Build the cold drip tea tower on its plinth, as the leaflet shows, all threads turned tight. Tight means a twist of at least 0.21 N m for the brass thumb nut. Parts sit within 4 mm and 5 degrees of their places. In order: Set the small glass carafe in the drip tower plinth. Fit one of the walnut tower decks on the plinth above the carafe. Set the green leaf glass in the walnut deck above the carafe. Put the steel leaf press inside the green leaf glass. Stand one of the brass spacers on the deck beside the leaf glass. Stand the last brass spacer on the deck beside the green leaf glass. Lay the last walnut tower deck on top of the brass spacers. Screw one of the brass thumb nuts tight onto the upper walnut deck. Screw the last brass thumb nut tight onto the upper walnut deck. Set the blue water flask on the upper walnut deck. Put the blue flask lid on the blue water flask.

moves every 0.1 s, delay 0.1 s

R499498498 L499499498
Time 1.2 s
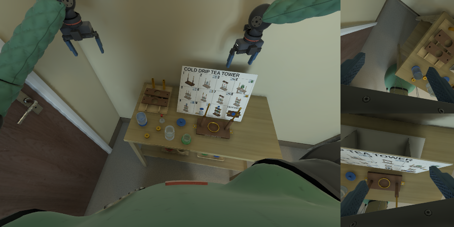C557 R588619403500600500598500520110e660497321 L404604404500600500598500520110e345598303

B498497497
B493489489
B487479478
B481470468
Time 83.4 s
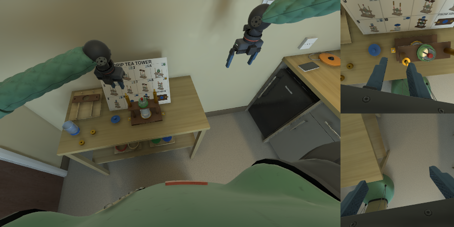C557 R587619403500600500598500520110e660497322 L433630376501598518598502481036e331590289

L458523514498518501500
L457526515498518502500
L457527515498518502500
L459526514498517502539
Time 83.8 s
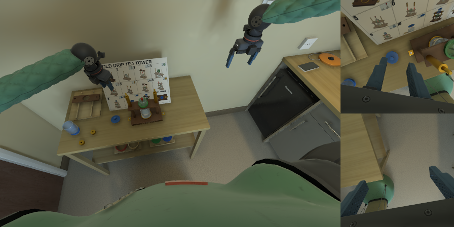C557 R588619403500600500598500520110e660497322 L415641383503599514589503454036e326589281

L458526514499517502500e497498495
L457527515499517502500e498498497
L457526515498517502500
L456527514498518502500
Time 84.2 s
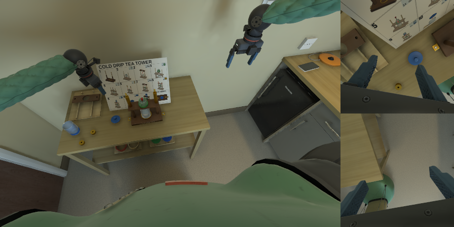C557 R588619403500600500598500520110e660497322 L397654390504599510574504433075e324588278

L456527514498518502500
L457526514499517502500
L457526515499517502500
L458526515498517502500
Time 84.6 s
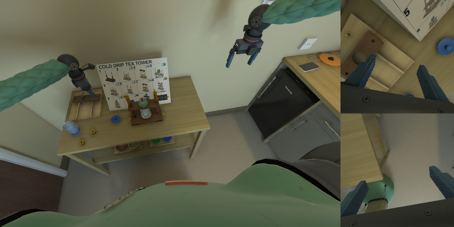C557 R588619403500600500598500520110e660497322 L377666396504600506553503415075e325590278

L458526515498517502500
L458526515499518502500e511505518
L459526514499517502500
L462523513499515502500
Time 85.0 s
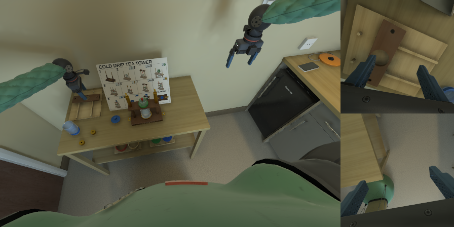C557 R588619403500600500598500520110e661497322 L359679403502600502529501404075e328591283

L470518509499512502500
L479512507499509502500
L490504503500505501500
hold
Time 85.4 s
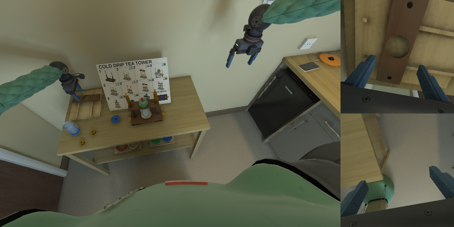C557 R588619403500600500598500520110e661497321 L347687407501600499512499401075e331593287

hold
hold
hold
hold
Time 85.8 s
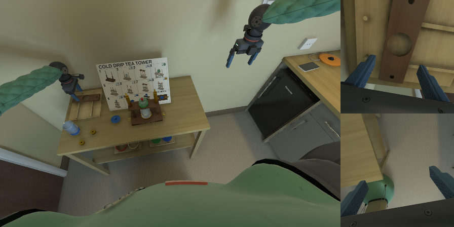C557 R588619403500600500598500520110e661497322 L347686408500600500512500401075e331593287

L500500500
hold
hold
L500498499
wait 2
L501508499
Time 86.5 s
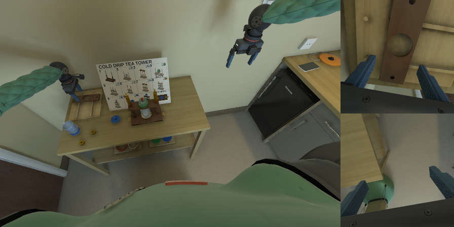C557 R588619403500600500598500520110e661497322 L347687408500600500512500401075e331593287

L501518499501500501500
L501519499
L500514499500500500500
L500508499
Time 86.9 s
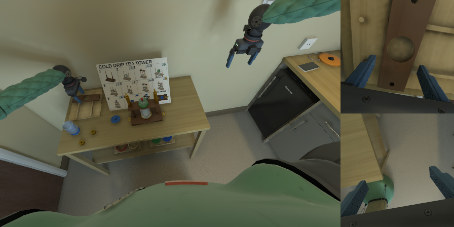C557 R588619403500600500598500520110e661497322 L347694408500600500512500401075e333597288

L500502499
L500499499
L500499499500500500460
L500499499500500500460
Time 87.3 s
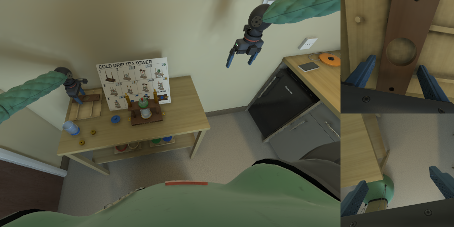C557 R588619403500600500598500520110e661497322 L347696408500600500512500401075e334597288

L500498499500500500460
L500498499500500500460
L500498499500500500490
L500498499500500500490
L500498499501500500490
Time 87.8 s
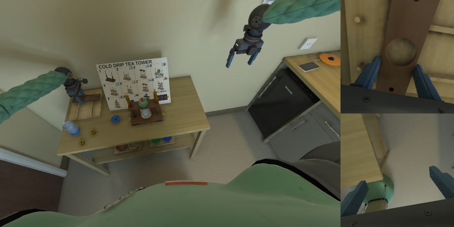C557 R588619403500600500598500520110e661497321 L347695408500600500512500401057e334597288

hold
L500499499500500500500
hold
hold
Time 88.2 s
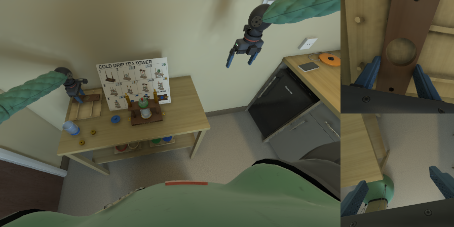C557 R588619403500600500598500520110e661497322 L347696408500600500512500401057e334598288

hold
hold
L500487499
L500474499e498489504
L500460499
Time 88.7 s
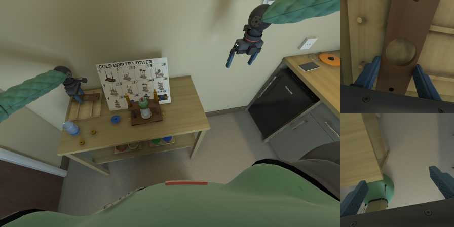C557 R588619403500600500598500520110e661497321 L347690408499600500512500401057e332595287

L501451498
L505447495
L510447492
L519452487e493484497
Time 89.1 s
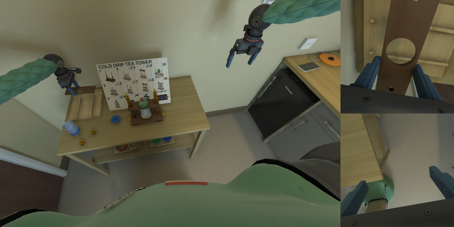C557 R588619403500600500598500520110e661497321 L349668406499600501512501401057e327586283

L527459482499499500500e494486496
L534466478e495491495
L538473475500499499500e496495495
L540476474500499499500e497496496
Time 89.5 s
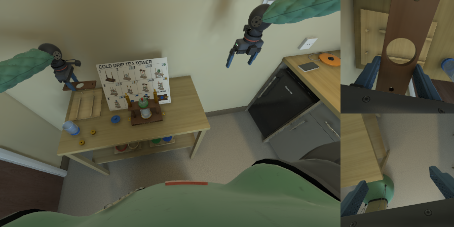C557 R588619403500600500598500520110e661497322 L364653398499600501513501401057e322580278

L541475473
L541477473499499499500
L542477473
L542477473499499500500
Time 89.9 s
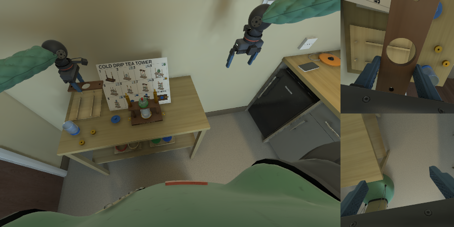C557 R588619403500600500598500520110e660497322 L382643386499600500515500401057e320578275

L543477475500499500500
L546479477500498499500
L547482480e509502518
L550485484e513502525
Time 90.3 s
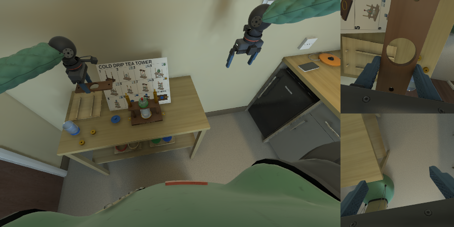C557 R588619403500600500598500520110e660497322 L401634377500600501517501401057e321577278

L551488488499499500500e516504530
L552491491
L552494495500499500500
L554495498
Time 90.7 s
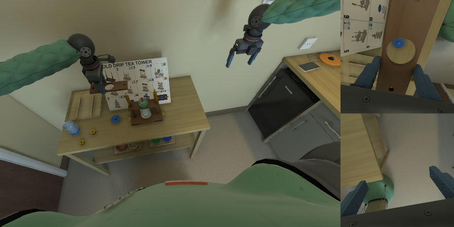C557 R588619403500600500598500520110e660497322 L424630373499600500518500402057e329580291

L553497500500499499500
R499498498 L552498501500499499500
L549500501
L538503501e527508528
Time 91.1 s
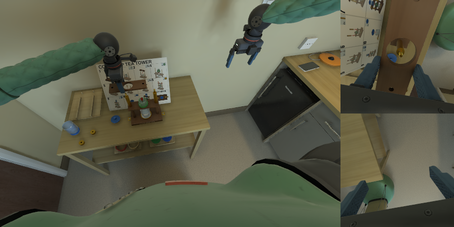C557 R587619403500600500598500520110e660497322 L447630374499600500519500402057e341585306

L524507500e519506518
L513512499500499499500
L505514499
L501509499
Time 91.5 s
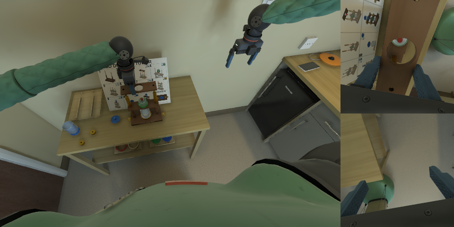C557 R587619403500600500598500520110e659497322 L455636374500600499520500402057e346588310

L500502499
hold
hold
hold
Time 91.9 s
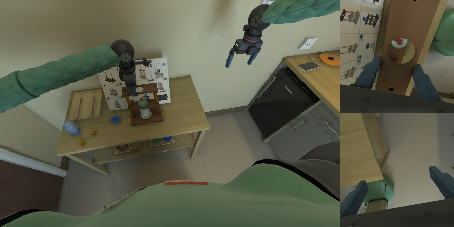C557 R587619403500600500598500520110e660497322 L455637375500600500520500402057e346588310

hold
L498498498
hold
L498498498
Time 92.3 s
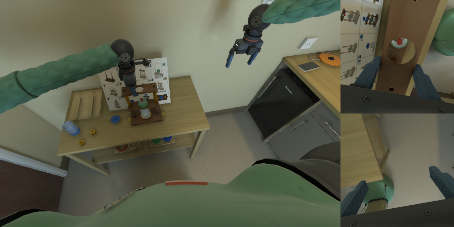C557 R587619403500600500598500520110e660497322 L455636374500600500520500402057e346588310

hold
hold
hold
L500500499
L500502499501500501500
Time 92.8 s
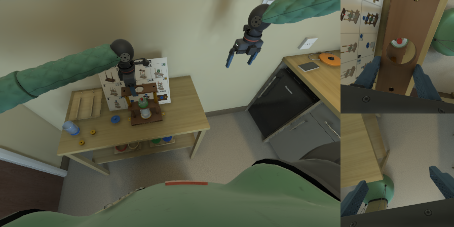C557 R587619403500600500598500520110e660497322 L455637374500600500520500402057e346588310

L499504499
L499504499
L499505498
L500504498
